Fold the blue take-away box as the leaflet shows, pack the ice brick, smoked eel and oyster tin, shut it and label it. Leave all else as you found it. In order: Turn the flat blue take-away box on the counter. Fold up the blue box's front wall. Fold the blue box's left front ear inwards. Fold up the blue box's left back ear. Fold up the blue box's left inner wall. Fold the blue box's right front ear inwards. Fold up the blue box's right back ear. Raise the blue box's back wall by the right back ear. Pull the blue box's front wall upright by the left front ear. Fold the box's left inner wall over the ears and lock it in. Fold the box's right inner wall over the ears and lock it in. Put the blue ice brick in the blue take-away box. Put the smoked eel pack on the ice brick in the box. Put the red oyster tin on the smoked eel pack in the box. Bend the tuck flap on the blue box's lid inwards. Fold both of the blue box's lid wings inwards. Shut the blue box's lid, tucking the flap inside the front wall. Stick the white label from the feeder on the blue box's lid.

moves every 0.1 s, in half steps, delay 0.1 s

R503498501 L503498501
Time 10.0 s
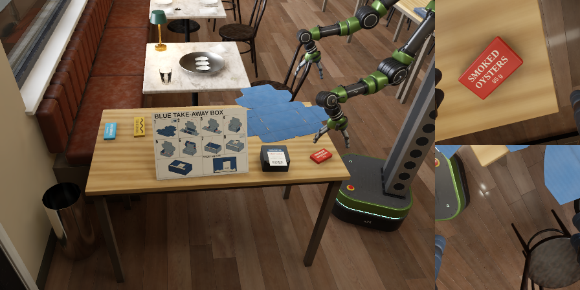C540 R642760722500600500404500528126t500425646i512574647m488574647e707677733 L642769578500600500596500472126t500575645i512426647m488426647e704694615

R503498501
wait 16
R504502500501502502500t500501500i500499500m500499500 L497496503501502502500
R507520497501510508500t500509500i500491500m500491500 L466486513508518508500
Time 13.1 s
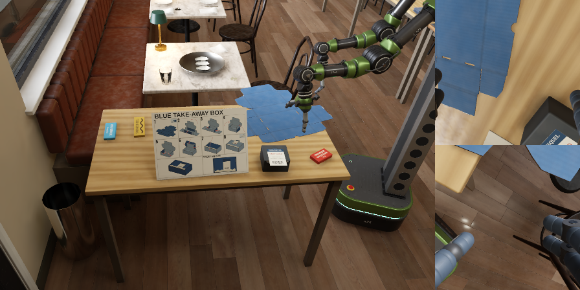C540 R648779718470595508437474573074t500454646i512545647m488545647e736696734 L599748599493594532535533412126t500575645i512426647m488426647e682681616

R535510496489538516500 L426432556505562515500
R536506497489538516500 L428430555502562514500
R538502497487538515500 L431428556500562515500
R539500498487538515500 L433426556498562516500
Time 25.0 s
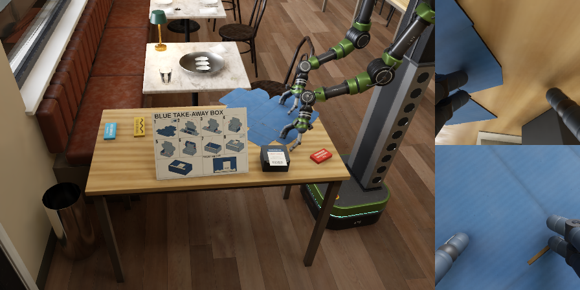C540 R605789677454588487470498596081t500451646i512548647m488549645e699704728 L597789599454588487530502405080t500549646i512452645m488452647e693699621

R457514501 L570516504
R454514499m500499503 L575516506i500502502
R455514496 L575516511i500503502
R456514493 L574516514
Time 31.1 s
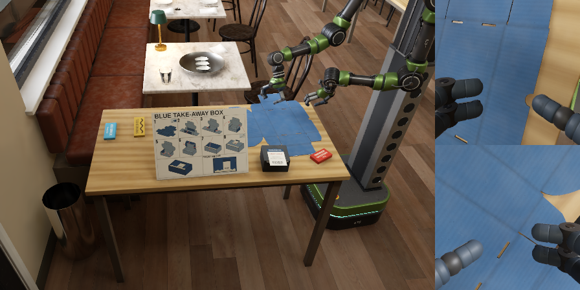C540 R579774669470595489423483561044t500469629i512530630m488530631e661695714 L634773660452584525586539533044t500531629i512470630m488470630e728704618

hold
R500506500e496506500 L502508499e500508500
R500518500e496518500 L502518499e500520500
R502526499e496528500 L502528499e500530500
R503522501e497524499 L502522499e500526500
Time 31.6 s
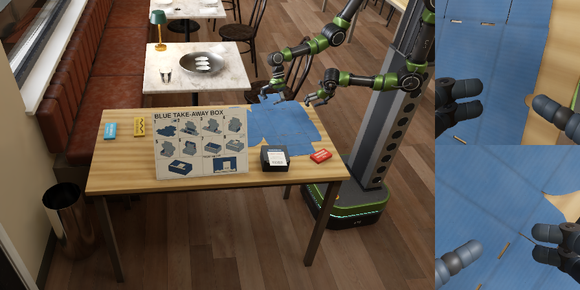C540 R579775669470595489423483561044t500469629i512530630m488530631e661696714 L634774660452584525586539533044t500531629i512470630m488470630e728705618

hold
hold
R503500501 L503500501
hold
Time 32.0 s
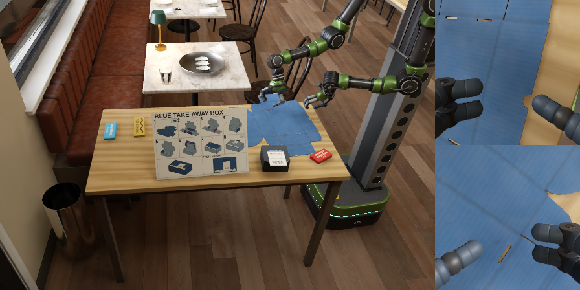C540 R579778669470595489423483561044t500469629i512530630m488530631e661699714 L634777660452584525586539533044t500531629i512470630m488470630e728708618

hold
hold
R502536495 L501508506497498503500
R504570489499500498500 L499514512493498505500
R506582489 L498522516492496506500
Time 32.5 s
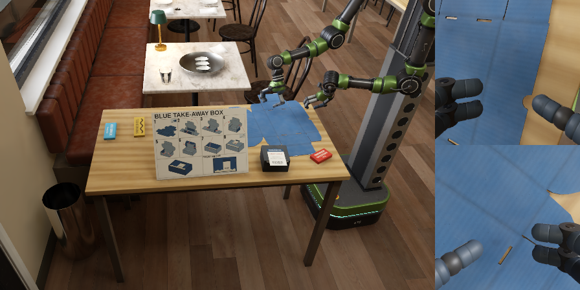C540 R579781668470595489423483562044t500469629i512530630m488530631e660699714 L634777661451584524585540533044t500531629i512470630m488470630e728708618

R504570494 L496522517492498506500
R502556499 L496524517492496506500
R503548501 L497520519492498506500
R503532501 L499514513493498505500
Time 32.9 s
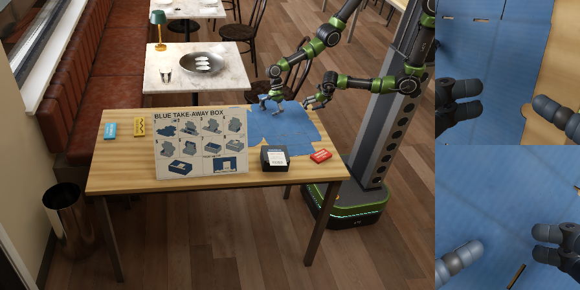C540 R579792667471595489423484561043t500470628i512530630m488530631e653695711 L633781663448583519583544533044t500531629i512470630m488470630e727708618

Rt500498503 L499508507
R501524506t500496505
Rt500494507
Rt500493508
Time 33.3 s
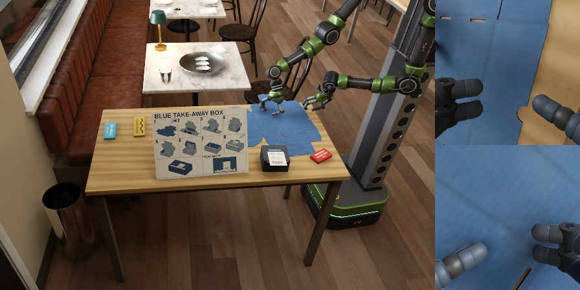C540 R580793666472595488422485561040t500473625i512530630m488530631e649692709 L634783664446583517582547532044t500531629i512470630m488470630e726708619

Rt500492508
Rt500491509
Rt500491509
Rt500490509 L494502501
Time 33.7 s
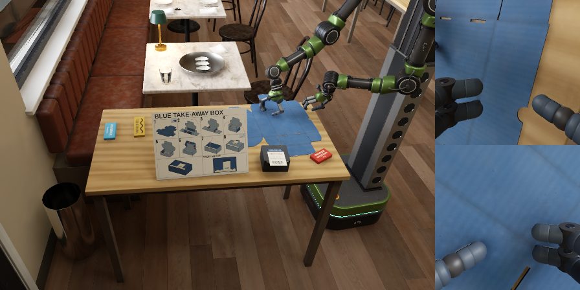C540 R580793666473595487422486561040t500472626i512530630m488530631e649692709 L634782665446583517582547532044t500531629i512470630m488470630e726708619

L491502500
Rt500489508
Rt500488508
hold
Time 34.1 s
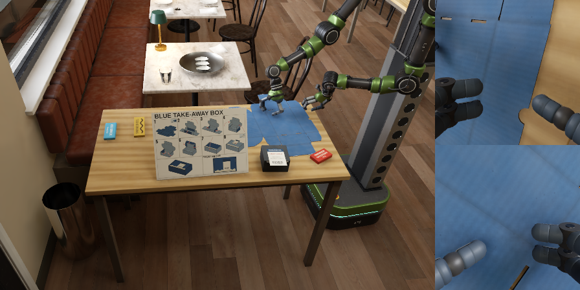C540 R580792666473595487422486561041t500472628i512530630m488530631e649692710 L633783665446583517582547532044t500531629i512470630m488470630e726708619

Rt500487508
hold
L496506500
L497518499
L497534497
Rt500487507 L496546495
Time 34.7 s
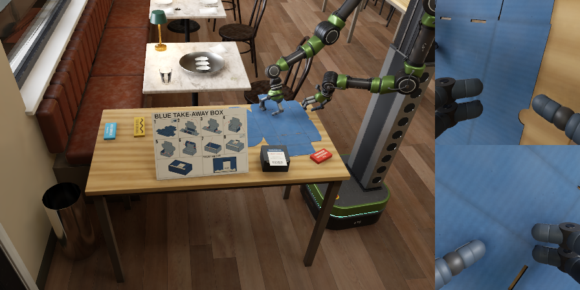C540 R580792667473595487422487561042t500471629i512530630m488530631e649692710 L633783665446583517582547532044t500531629i512470630m488470630e725708619

L489546494
Rt500486507 L475532493
L466516493
L462504493
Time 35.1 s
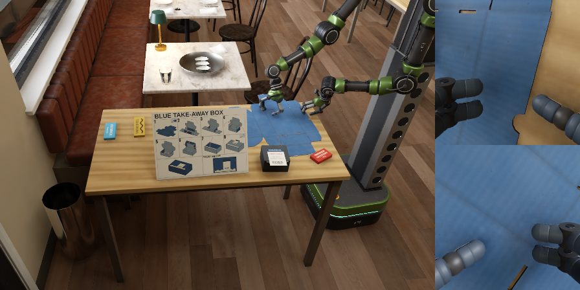C540 R580792667473595487422487561042t500471629i512530630m488530631e649692710 L632790664446583517582547532044t500531629i512470630m488470630e723708620

L466500493
L471492493502500499500t500499501
L473486494504500498500
Rt500486507 L476480495505502496500t500494500
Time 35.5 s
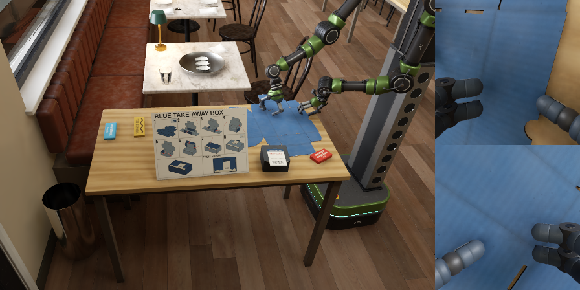C540 R580792667473595487422486561043t500470629i512530630m488530631e649691710 L629790663448584517583545532049t500536629i512470630m488470630e719708621

L477474497506502493500t500491499
L478470499506504493500t500489498
L473466499508504492500t500488498
Rt500485507 L469462498509504492500t500486497
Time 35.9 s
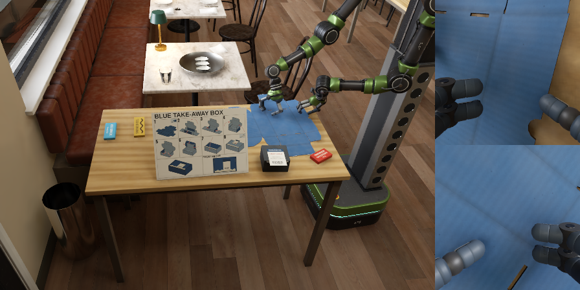C540 R579792667473595487422486562042t500471629i512530630m488530631e649692710 L627786662452585520586541532051t500538631i512470630m488470630e717708622

L462458497510504489500t500485497
L460460493510504487500t500492498
Rt500484507 L459462492509504490500t500503500
L451466489t500506501
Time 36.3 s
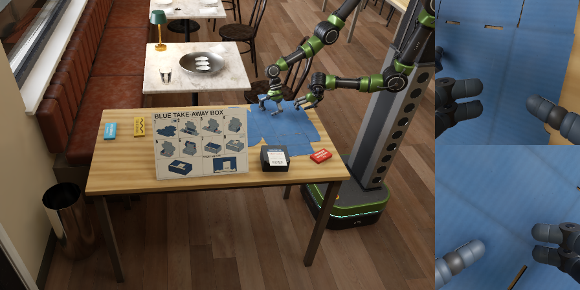C540 R579792667473595487422486562042t500470629i512530630m488530631e649692710 L622780662458587526589534531038t500525628i512470630m488470630e712708623

L446472487503500503500
L439484485500496511500
L440494483498492516500
L448504475499492518500
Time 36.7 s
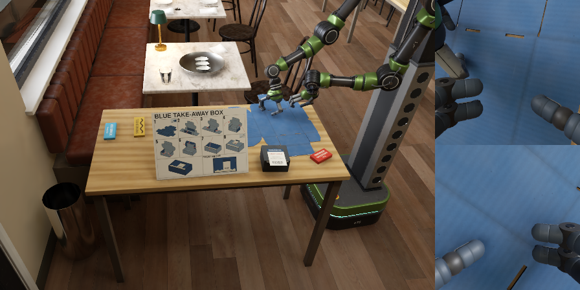C540 R579792667473595487422486562043t500470629i512530630m488530631e649691710 L614775660458586529589533532043t500530629i512470630m488470630e705707623

Rt500484506 L456512469498492520500
L459522472493490525500
L463530479490488526500
Rt500484506 L466538487490488526500
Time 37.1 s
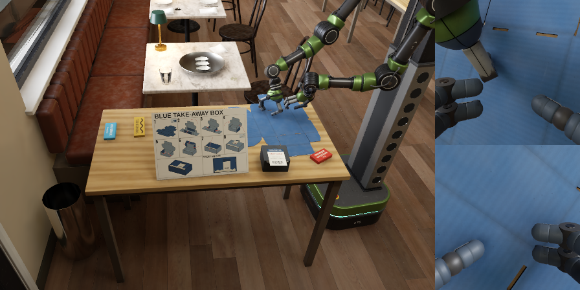C540 R579792667473595487422486562043t500470629i512530630m488530631e649691710 L606776656447581525583543536043t500531629i512470630m488470630e704706623

L472536491493490523500
L482526495
L495508498498498505500
L512486503501502493500
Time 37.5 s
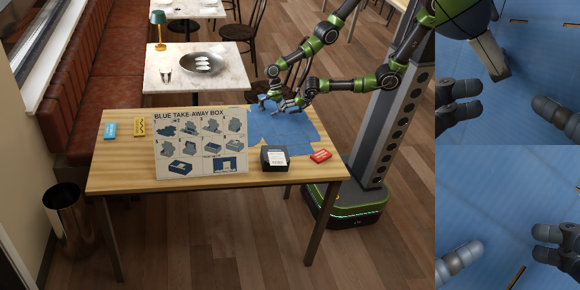C540 R578792667473595487422486562043t500469629i512530630m488530631e649691710 L600781654435574518574555538044t500531629i512470630m488470630e705706623

L529468507503506486500
L549464511505508481500
Rt500484507 L563468514504508479500
L573480518505508476500
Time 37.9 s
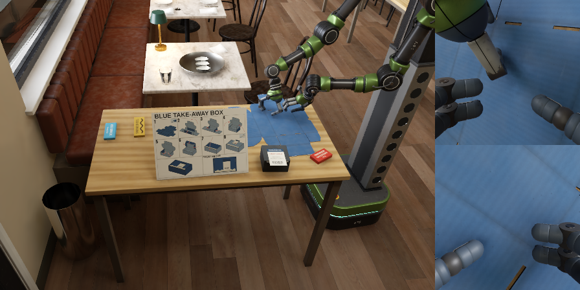C540 R578792667473595487422486562043t500469629i512530630m488530631e649691710 L605778655440577520578551537044t500531629i512470630m488470630e707707623

L579484520506510478500
L573478518505510481500
L564472516504508483500
L539476509
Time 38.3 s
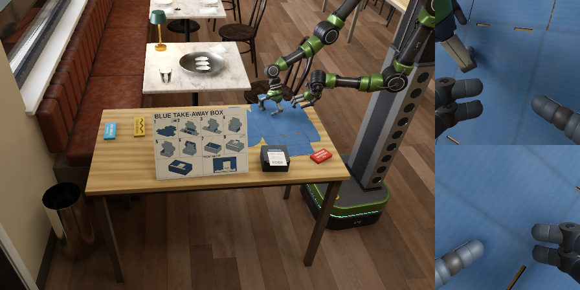C540 R578792667473595487422486562043t500469629i512530630m488530631e649691710 L618774658451584525585540534044t500531629i512470630m488470630e713708622

L519488505501502493500
hold
hold
hold
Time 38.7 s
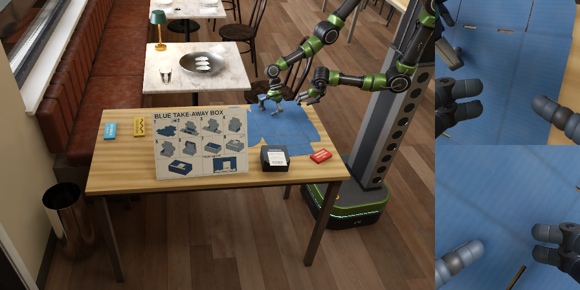C540 R578792667473595487422486562043t500470629i512530630m488530631e649691710 L623771660456586526588535532044t500531629i512470630m488470630e716708621

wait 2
Rt500484507 L517530508496498506500
L533560516490496511500
L552584523485494515500
L550586524485494515500
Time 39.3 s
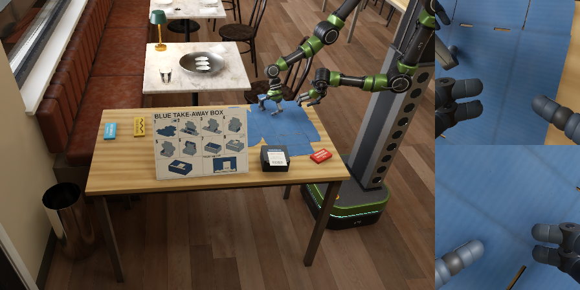C540 R578792667473595487422486562043t500470629i512530630m488530631e649691710 L625775661454585524587538532044t500531629i512470630m488470630e718708621

L535578515490496511500
L511564506
L486540497
L469520494
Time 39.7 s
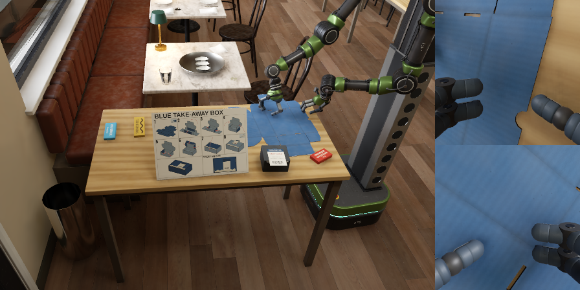C540 R579792667472595487423486562043t500470629i512530630m488530631e649691710 L632788663447583517583546532044t500531629i512470630m488470630e723708620

L462506493
L466502493
L472500495
Rt500484506 L476502495t500497501
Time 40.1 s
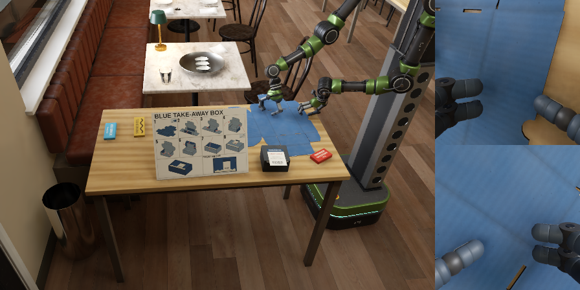C540 R579792667472595487423486562043t500470629i512530630m488530631e649691710 L628790663448584517583545531047t500534629i512470630m488470630e719708621

Lt500495501
Lt500493501
Rt500483506 Lt500491500
Lt500490500
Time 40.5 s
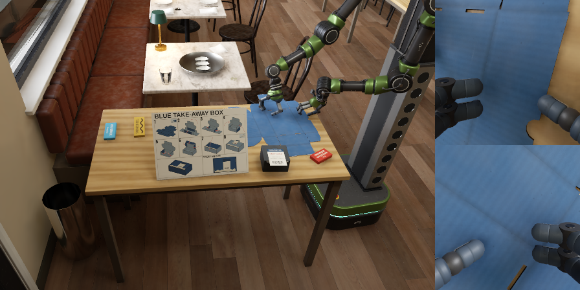C540 R579792667472595487423486562043t500470629i512530630m488530631e649691710 L628790662449584518584544531050t500537630i512470630m488470630e718708621

L481502497t500489500
L480494498502500504500t500488500
L477486497503500501500t500488499
Rt500482506 L475478498505502498500t500486498
L475478498505502498500t500485497
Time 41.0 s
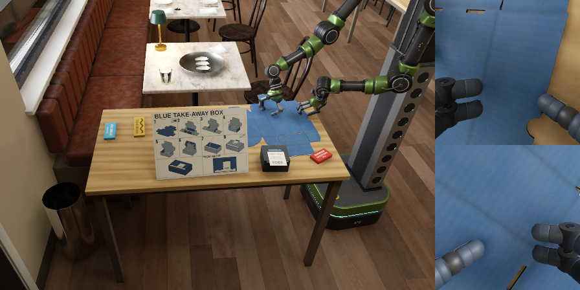C540 R579792667472595487423486562043t500470629i512530630m488530631e649691710 L628789662450585519585543531050t500537632i512470630m488470630e718708621

L476482500t500484496
Lt500483495
Lt500482495
Lt500482494
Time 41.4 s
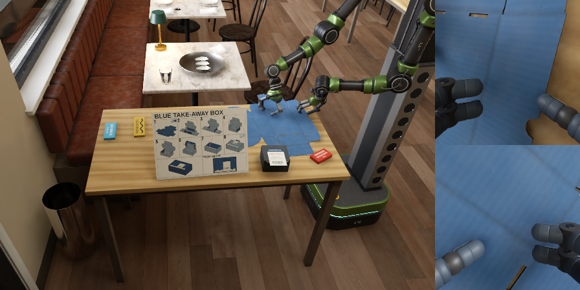C540 R578792667472595487423486562043t500470629i512530630m488530631e648691710 L627787662452585521586540531049t500536631i512470630m488470630e717708622

Lt500482494
Rt500481506 Lt500482493
Lt500482494
Lt500482494
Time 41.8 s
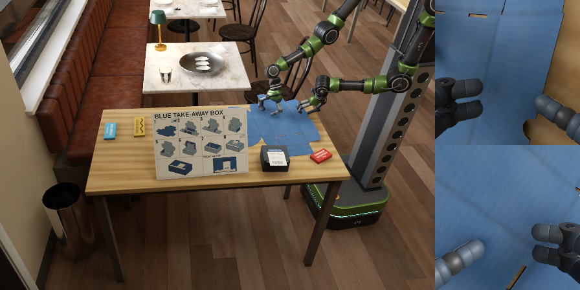C540 R578792666472595487423486562043t500470629i512530630m488530631e648691709 L627787662453586521586540531046t500533630i512470630m488470630e717708622

hold
hold
L474486500503500501500
L469476498505502498500
Rt500480505 L462464497508504494500t500484495
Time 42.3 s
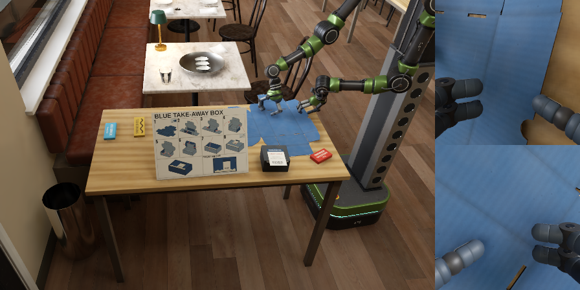C540 R578792666471595487423485562043t500470629i512530630m488530631e648691709 L627786662453586521586540531044t500531629i512470630m488470630e717708621

L455460496509504492500
L447458495509504492500
L442460493508504494500
L451474493505502498500
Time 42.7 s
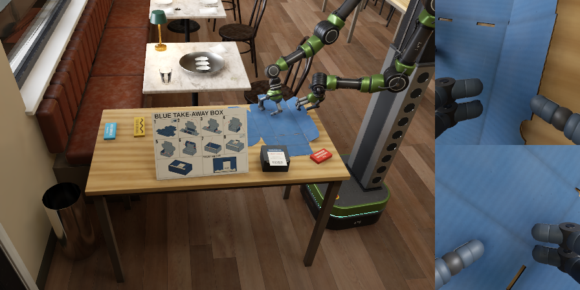C540 R578792666471595487423485562043t500470629i512530630m488530631e648691709 L625780662460587527590532530041t500528628i512470630m488470630e713708622

Lt500491499
Lt500497501
Lt500502503
L494508496t500506505
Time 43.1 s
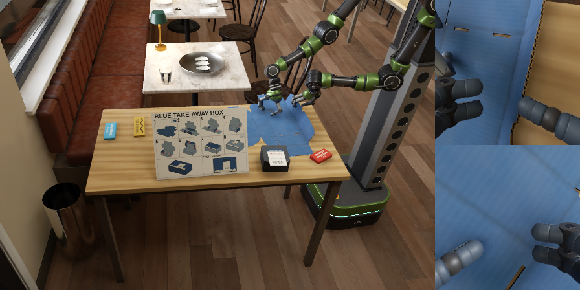C540 R578792667472595487423486562044t500469629i512530630m488530631e648691710 L619776662461587529591530530030t500517624i512470630m488470630e707707623

Lt500509506
Lt500510506
Lt500511506
Rt500482506 Lt500510506
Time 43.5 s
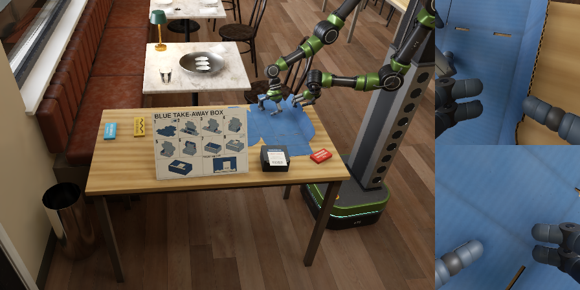C540 R578792667472595487423486562044t500469629i512530630m488530631e648691709 L619775661461587529591530530036t500523626i512470630m488470630e708707623

Lt500508505
Lt500505504
Lt500500502
Lt500497499
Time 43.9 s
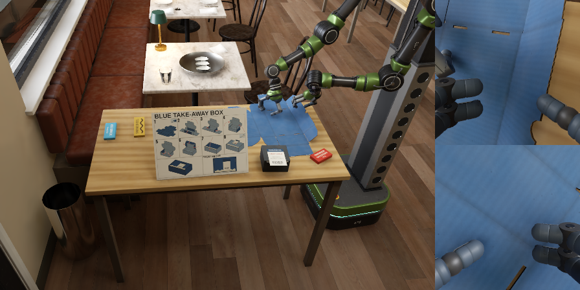C540 R578792666472595487423486562043t500470629i512530630m488530631e648691709 L619776661462588529591530530049t500536632i512470630m488470630e707707623

Lt500496498
L504500498
L536508497t500498498
R518530505 L580522493499502503500t500499499
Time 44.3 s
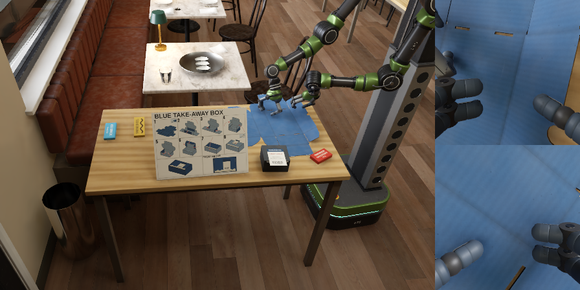C540 R578792667472595487423486562044t500469629i512530630m488530631e648691710 L618777661461587529590530530045t500532631i512470630m488470630e707707623

L593554494495494519500
Rt500483506 L574586494492486541500
L533582494491484543500
L495550493494488531500
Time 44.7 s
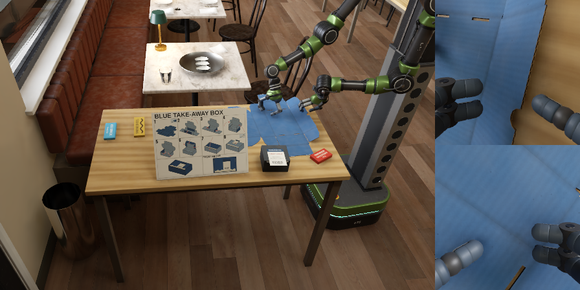C540 R578792667472595487423486562044t500469629i512530630m488530631e648691710 L630784660452584526586539532044t500531630i512470630m488470630e722708620

L468518492
L455500491
L455490491500502496500
L462476493503506488500
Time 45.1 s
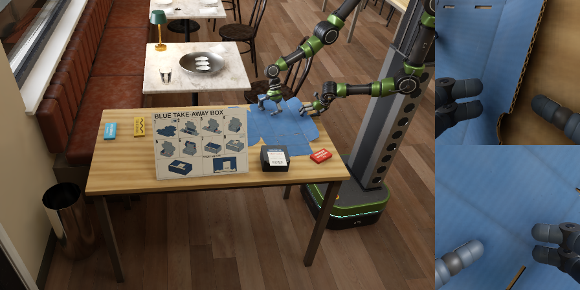C540 R578792666472595487423486562043t500469629i512530630m488530631e648691710 L627790659440577521578551535043t500531629i512470630m488470630e725708619

L460460493504506483500
L453446492502506484500
Rt500483506 L437444491
L422448486499502498500
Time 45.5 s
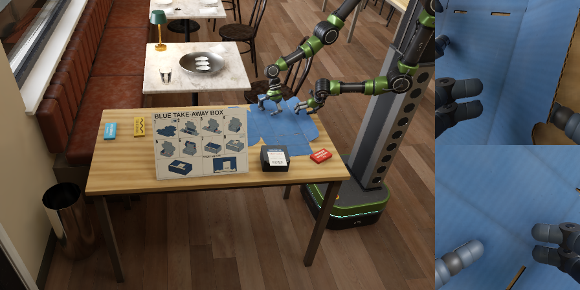C540 R578792666472595487423486562043t500469629i512530630m488530631e648691710 L621785658447581524583545533045t500532630i512470630m488470630e717708621

L407468482499496507500
L397488480496492517500t500497499
L409508481497490523500t500495499
L430522485495490524500
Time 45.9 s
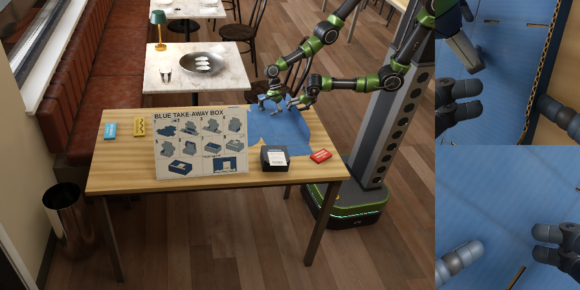C540 R578792666472595487423486562043t500469629i512530630m488530631e648691710 L608779655445580523582546534047t500535630i512470630m488470630e706707623

L457524491495492519500t500494498
Rt500484507 Lt500495499
L492500497499500503500t500494500
L506482499502504495500
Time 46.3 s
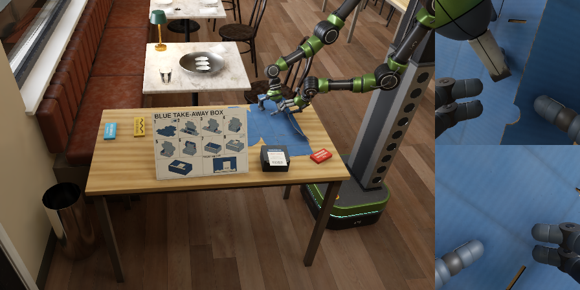C540 R578792666471595487423485562043t500470629i512530630m488530631e648691709 L600781654437575519576554536046t500533628i512470630m488470630e703706623

Rt500483506 L526472504503506488500t500494501
Rt500482506 L549468511504508483500
L569474518504510479500t500498501
L581482519504510479500t500500501
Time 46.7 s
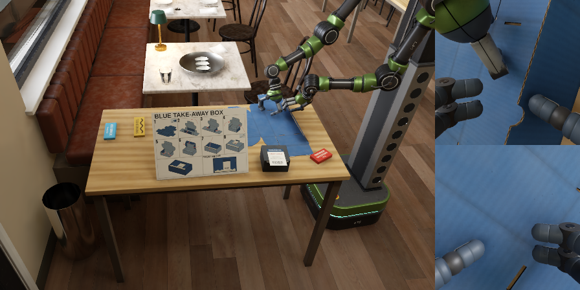C540 R578792666472595487423486562043t500470629i512530630m488530631e649692710 L604777654442579522580549535041t500528629i512470630m488470630e705707623

L581482519504508479500
Rt500482506 L575474517503508481500t500502500
L553472512503506486500t500503500
L531482506
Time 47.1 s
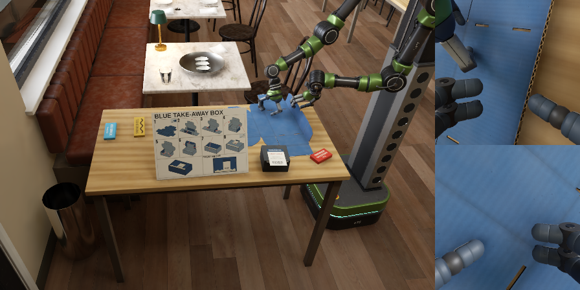C540 R578792666472595487423486562043t500470629i512530630m488530631e649691710 L617773657453584526587539532041t500528630i512470630m488470630e712708622

hold
hold
Rt500481506
hold
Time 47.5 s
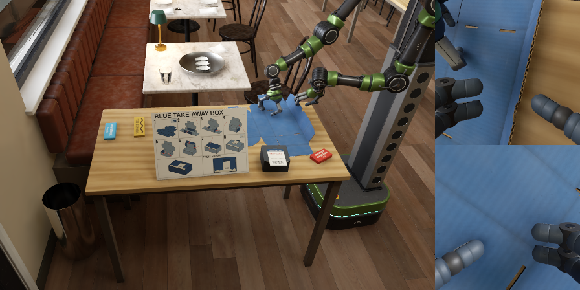C540 R578792667472595487423486562043t500469629i512530630m488530631e649691710 L621771658456586528589535530043t500531630i512470630m488470630e714708622

hold
hold
L500500500
Rt500481505
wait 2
L516496458481514511500
L531492417462528523500
Rt500482506 L544490382448538531500
L549490372443540534500
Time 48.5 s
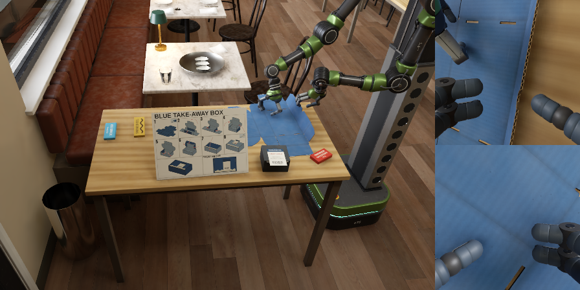C540 R577792667472595487423486562044t500469629i512530630m488530631e648691710 L623771653454585523588542522043t500531630i512470630m488470630e718708621

L549492367441542535500
Rt500483506 L545498369439542535500
L535520380439542535500
L521546399443540534500
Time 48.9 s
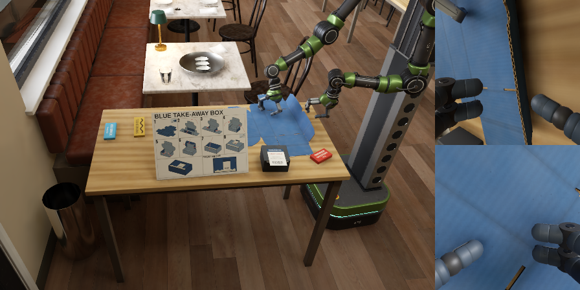C540 R578792667472595487423486562044t500469629i512530630m488530631e648691710 L630769631440580509578560485043t500531630i512470630m488470630e735708619

L501566432459530522500
L481574462477516508500
R518530505t500483506 L466576482492506497500
L458572488497502493500
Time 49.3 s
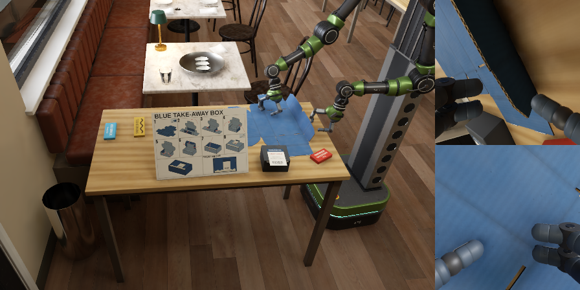C540 R578792667472595487423486562043t500469629i512530630m488530631e648691710 L631778617430572503564563456043t500531630i512470630m488470630e742706619

L442552486496510491500
L429528483493520488500
L431504491488534488500
L443494503486542484500
